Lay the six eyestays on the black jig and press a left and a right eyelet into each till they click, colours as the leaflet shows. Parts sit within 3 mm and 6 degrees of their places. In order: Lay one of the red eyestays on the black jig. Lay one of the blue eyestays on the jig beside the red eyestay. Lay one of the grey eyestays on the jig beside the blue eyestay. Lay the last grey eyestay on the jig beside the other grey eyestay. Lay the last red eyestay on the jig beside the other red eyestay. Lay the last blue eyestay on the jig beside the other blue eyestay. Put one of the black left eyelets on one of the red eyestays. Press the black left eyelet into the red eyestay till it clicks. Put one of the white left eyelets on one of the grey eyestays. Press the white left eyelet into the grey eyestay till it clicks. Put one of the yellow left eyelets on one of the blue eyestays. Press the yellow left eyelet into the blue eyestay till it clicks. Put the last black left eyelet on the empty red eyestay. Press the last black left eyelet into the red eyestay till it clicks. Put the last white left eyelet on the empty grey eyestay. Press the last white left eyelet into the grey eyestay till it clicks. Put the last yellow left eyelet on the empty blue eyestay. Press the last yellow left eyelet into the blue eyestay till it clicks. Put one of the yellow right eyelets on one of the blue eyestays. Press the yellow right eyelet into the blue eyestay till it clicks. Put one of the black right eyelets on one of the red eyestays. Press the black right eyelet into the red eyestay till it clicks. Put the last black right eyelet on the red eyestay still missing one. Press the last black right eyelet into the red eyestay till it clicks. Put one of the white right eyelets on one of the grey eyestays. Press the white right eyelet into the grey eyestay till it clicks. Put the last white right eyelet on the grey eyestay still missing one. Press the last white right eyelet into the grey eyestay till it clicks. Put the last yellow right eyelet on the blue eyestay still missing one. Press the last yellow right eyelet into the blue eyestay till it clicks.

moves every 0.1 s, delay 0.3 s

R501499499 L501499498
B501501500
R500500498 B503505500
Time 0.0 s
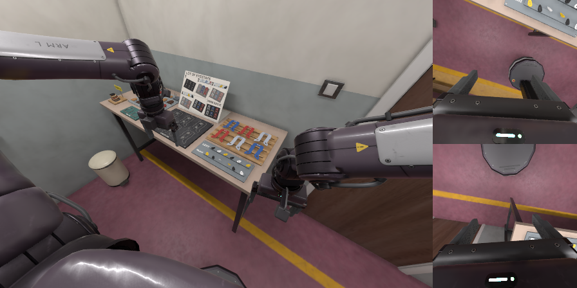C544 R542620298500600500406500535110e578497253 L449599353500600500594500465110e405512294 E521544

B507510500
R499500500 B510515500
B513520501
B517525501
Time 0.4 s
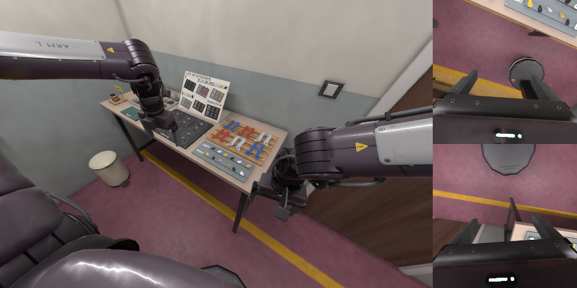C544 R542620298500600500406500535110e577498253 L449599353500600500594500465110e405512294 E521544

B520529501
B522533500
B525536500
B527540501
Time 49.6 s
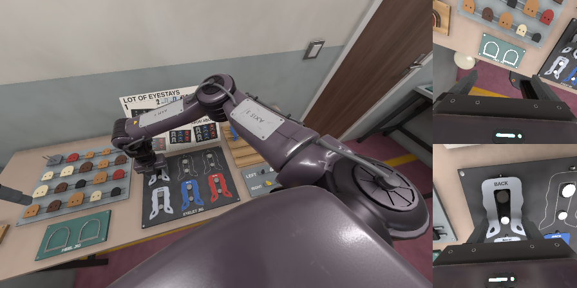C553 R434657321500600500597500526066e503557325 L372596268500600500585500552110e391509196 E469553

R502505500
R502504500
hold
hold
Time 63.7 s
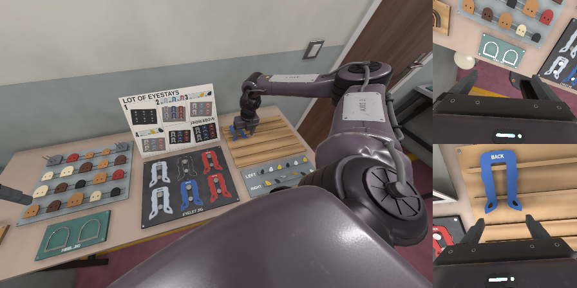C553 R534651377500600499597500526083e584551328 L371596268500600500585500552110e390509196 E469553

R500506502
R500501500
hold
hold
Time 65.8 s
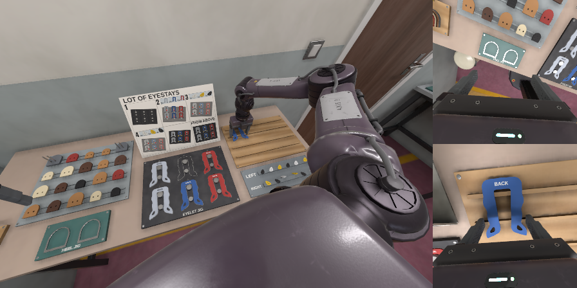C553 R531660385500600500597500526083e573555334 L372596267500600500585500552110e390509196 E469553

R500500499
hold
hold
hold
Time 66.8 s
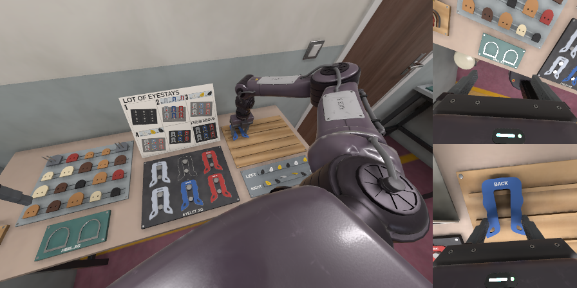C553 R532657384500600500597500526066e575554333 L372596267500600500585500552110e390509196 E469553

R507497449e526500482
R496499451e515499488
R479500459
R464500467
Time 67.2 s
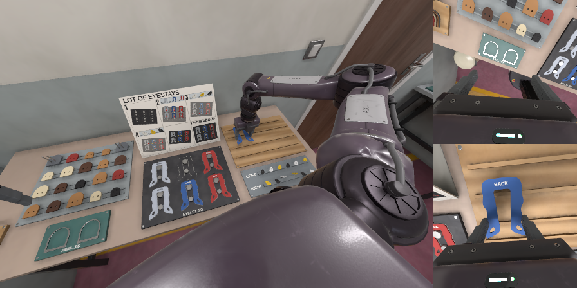C553 R536650370500600500597500526066e588552326 L372596267500600500585500552110e390509196 E469553

R454500475
R451500480500500500500
R451499482e459497522
R452499482e455496520
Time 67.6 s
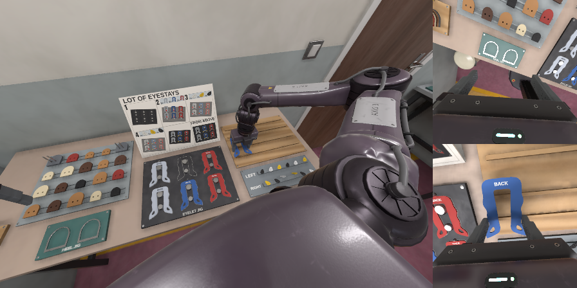C553 R527650352500600500597500526066e589552325 L371596268500600500585500552110e390509196 E469553

R452499482
R451499481
R451499482
R451499482
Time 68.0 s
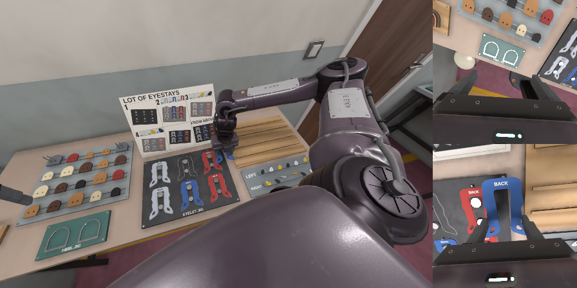C553 R506651343500600500597500526066e572552334 L372597268500600500585500552110e390510196 E469553

R453501482
R455503484e452503499
R462507486
R471509489
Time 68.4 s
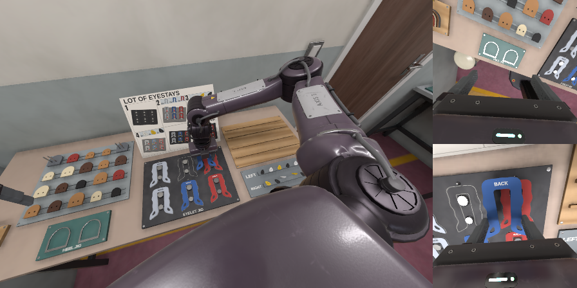C553 R483651335500600500597500526066e551553339 L372597268500600500585500552110e390510196 E469553

R483511493
R493511497
R499507499
hold
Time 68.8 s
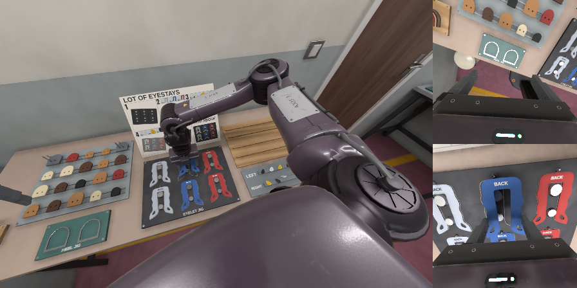C553 R466653329501600500597499526066e533555338 L372596267500600500585500552110e391509196 E469553

hold
hold
hold
hold
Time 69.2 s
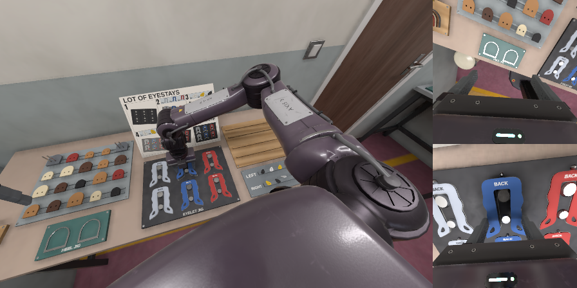C553 R464657328500600500597500526066e530557337 L372596267500600500585500552110e391509196 E469553

R502499500
R503499501
hold
hold
hold
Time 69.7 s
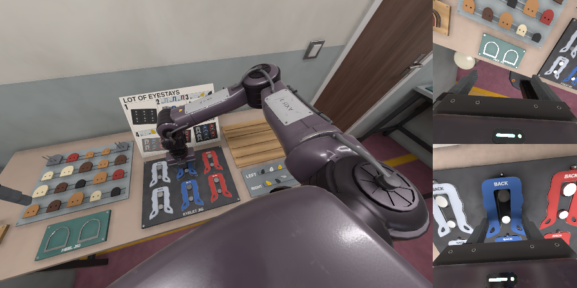C553 R464657329500600500597500526066e531557338 L372596267500600500585500552110e391509196 E469553

R501503499
R501507499
R502507500
R502506500
R501505499
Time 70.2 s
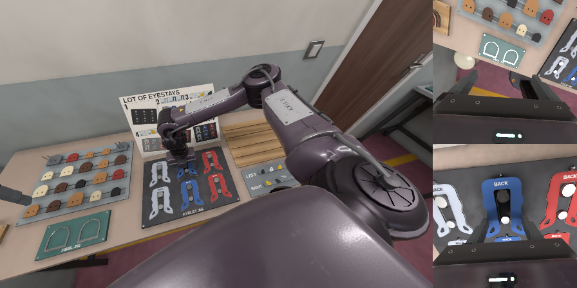C553 R464657329500600500597500526066e531557338 L372596267500600500585500552110e391509196 E469553

R501504499
hold
hold
R501500500500500500510
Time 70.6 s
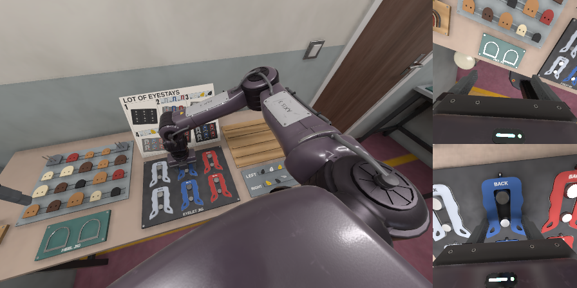C553 R464660329500600500597500526066e530559337 L372596267500600500585500552110e391509196 E469553

hold
hold
hold
hold
hold
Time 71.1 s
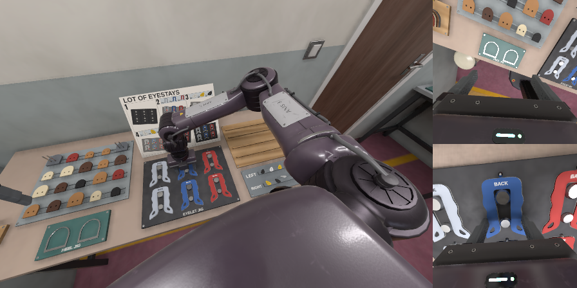C553 R464661329500600500597500526066e530559337 L372596268500600500585500552110e391509196 E469553

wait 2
R502493500
R503486500500501500460
R511480499500503500460
R522478498500505500460
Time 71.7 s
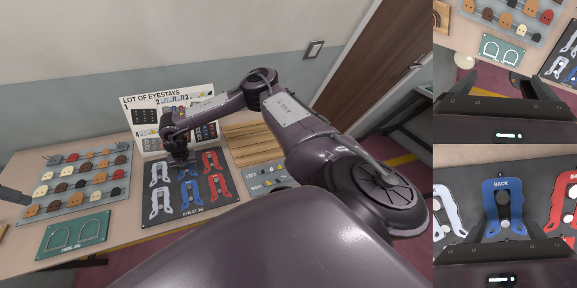C553 R464661329500600500597500526076e530559337 L372596268500600500585500552110e391509196 E469553

R536483498500507500500
R546490498500509500500e542492503
R550495499500511500460
R551498498500511500500
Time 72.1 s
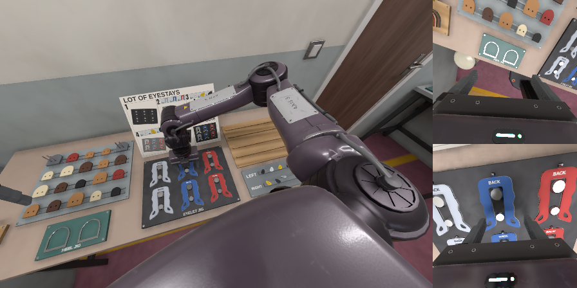C553 R469653329500600500598500522076e537555339 L372596267500600500585500552110e391509196 E469553

R552500498500511500500
R551499498500511500500
R551499498499511500500
R551500498499511499500
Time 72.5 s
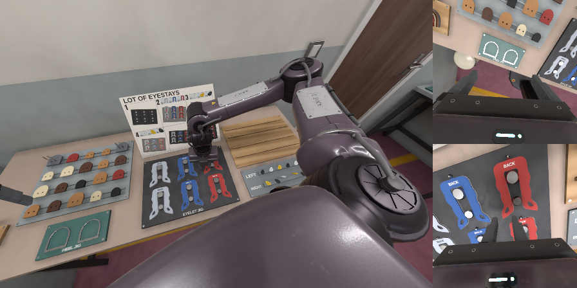C553 R490651328500600500600500506023e557554338 L372597267500600500585500552110e390510196 E469553

R551500498500511499500
R550500498500510500500
R551500497500510500500
R551500497500511500500
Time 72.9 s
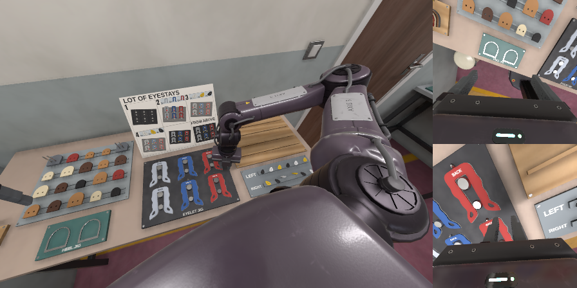C553 R512650328500600500599500489024e581555331 L372597268500600500585500552110e390510196 E469553

R550502498500511499500
R547504498500511499500
R539507498500511500500e523504462
R530510498500511500500e515504472
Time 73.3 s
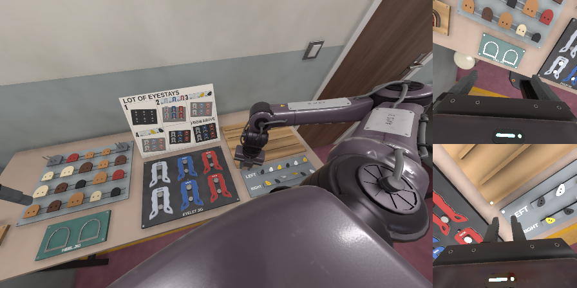C553 R534651327499600500596501473024e603556313 L371597268500600500585500552110e390510196 E469553

R518511499500509499500e507504487
R509510500500506499500e501501499
R504506500
hold
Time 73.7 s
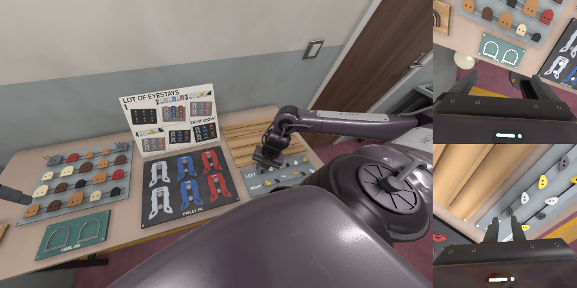C553 R552653327500600500590500457024e613557296 L371596268500600500585500552110e390509197 E469553

hold
hold
hold
hold
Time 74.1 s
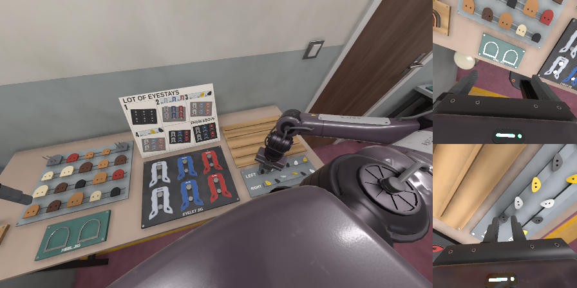C553 R555657327500600500588500452024e614557295 L371596268500600500585500552110e390509196 E469553

R498499499
hold
hold
R500500498
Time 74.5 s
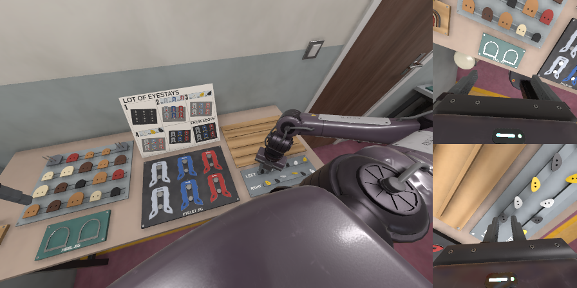C553 R554656327500600500588500452024e614558295 L371596268500600500585500552110e390509197 E469553

hold
hold
R500503500500502500500
R500507500500503500500
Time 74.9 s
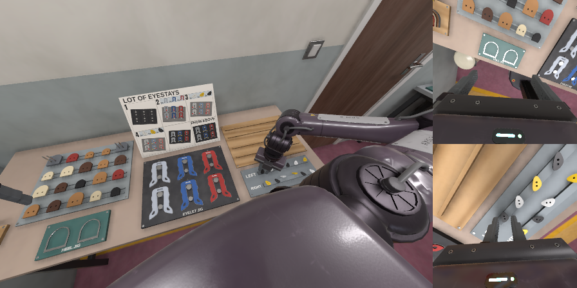C553 R554656327500600500588500452024e614557296 L371596268500600500585500552110e390509196 E469553

R500507500
R500504500501501501500
R501502499
R501501498500500500500
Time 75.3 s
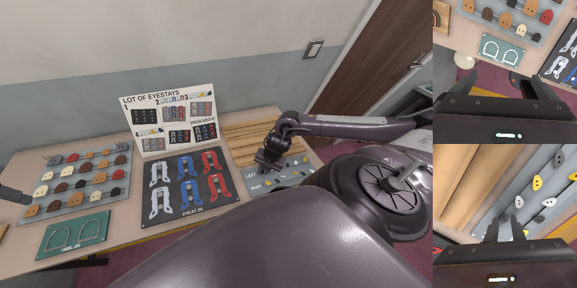C553 R554658327500600500587499450024e613557297 L371596268500600500585500552110e390509197 E469553

hold
hold
R500499499500500500497
R500499499500500500496
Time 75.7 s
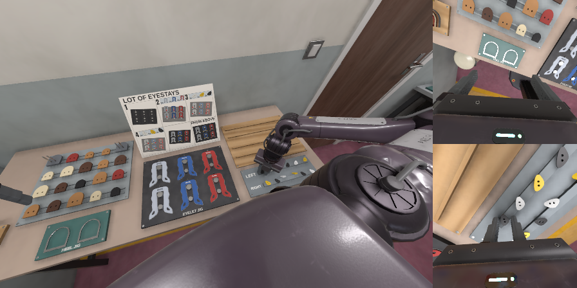C553 R554660327500600500586500449024e613557297 L371596268500600500585500552110e390509197 E469553

hold
hold
hold
R500500499500500500497
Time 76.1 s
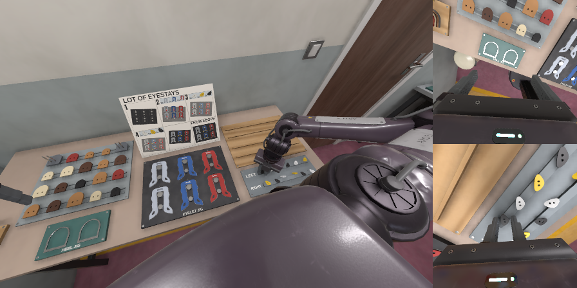C553 R554660327500600500586500449024e613557297 L371596268500600500585500552110e390509196 E469553

hold
R500499499500500500497
hold
hold
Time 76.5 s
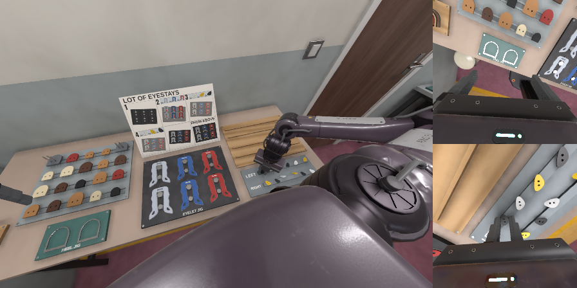C553 R554660327500600500586500449017e613557297 L371596268500600500585500552110e390509197 E469553

hold
R501500499
hold
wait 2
R499491499501500500492
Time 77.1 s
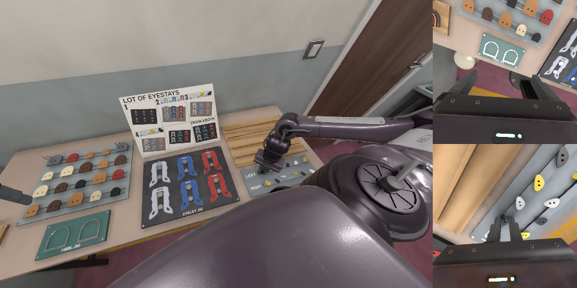C553 R554660327500600500586500449015e613557297 L371596268500600500585500552110e390509196 E469553

R496483497501500500492
R486481492500500500492
R474482486
R463486481
R455493477500499500500
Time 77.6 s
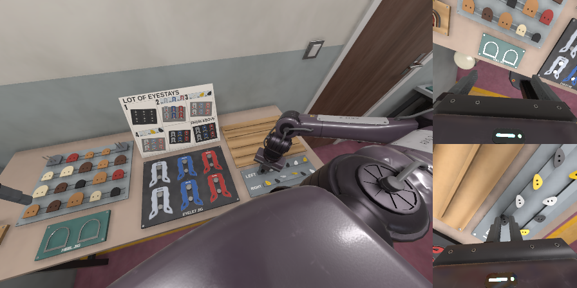C553 R553656326500600500586500449015e614557295 L371596268500600500585500552110e390509196 E469553

R452497475
R451499475e450495555
R452499474e441495551
R452499474500499500500e433499545
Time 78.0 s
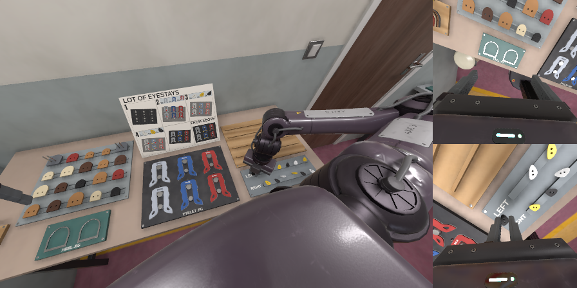C553 R538651319500600500587500450015e606556309 L371596268500600500585500552110e390509197 E469553

R452501474e429502537
R454504476e431506526
R461508480e442508516
R470512484500499501500e454509507
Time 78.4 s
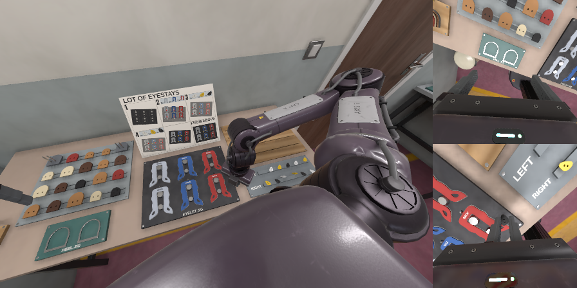C553 R516651307500600500587500451015e580555331 L371597268500600500585500552110e390509196 E469553

R483514490e474510503
R494513495
R499507498
hold
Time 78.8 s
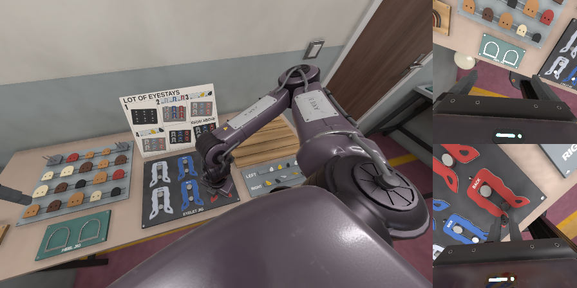C553 R499654299501600500587500451015e554558339 L372596268500600500585500552110e391509196 E469553

hold
hold
hold
hold
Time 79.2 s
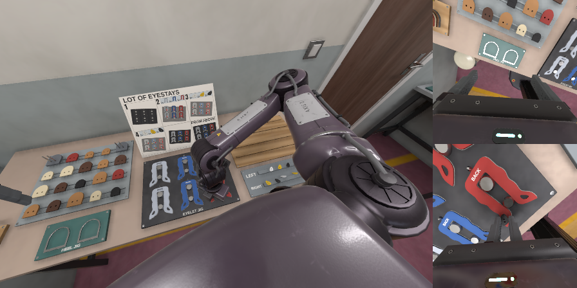C553 R496658297500600500588500452015e550561339 L372596268500600500585500552110e390509196 E469553

R502500500
hold
hold
hold
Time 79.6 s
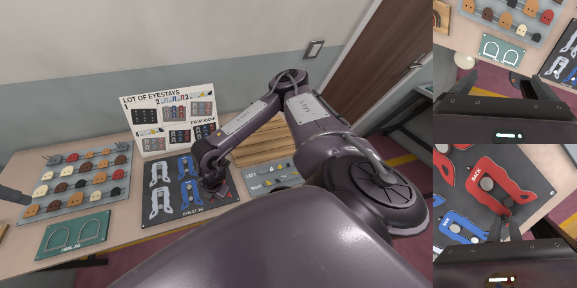C553 R497657297500600500588500452015e550561339 L372596268500600500585500552110e391509196 E469553

R502502500
R502504500
R502504499
R502504499
R501503500
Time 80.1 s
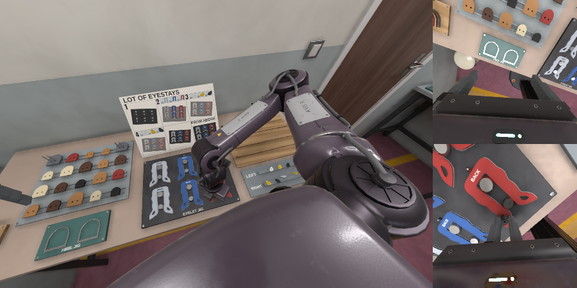C553 R497658298500600500588500452015e551561339 L372596268500600500585500552110e391509196 E469553

R501503500
hold
hold
R501501499500499500510
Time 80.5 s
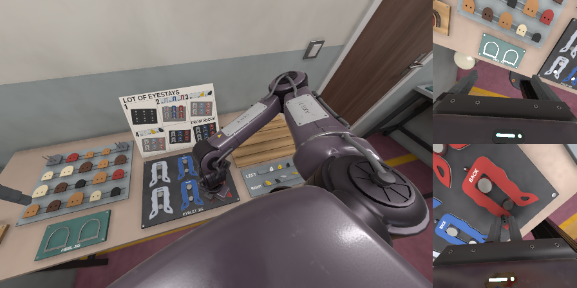C553 R497660298500600500588500452015e551562339 L372596268500600500585500552110e391509196 E469553

R501501499500499500506
hold
hold
R502499499
R501495500
